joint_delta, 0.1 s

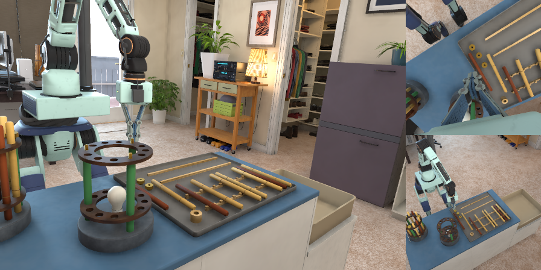R joints 3 27 16 116 -12 38 35, 455 74 870, 0 0 -100, 25 97 0, 0. Torso joints 327. Base. Camera 1232 -363 1131, -71 66 -25, 67 74 7

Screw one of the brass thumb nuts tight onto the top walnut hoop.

R490487501526502487512539 B500500500
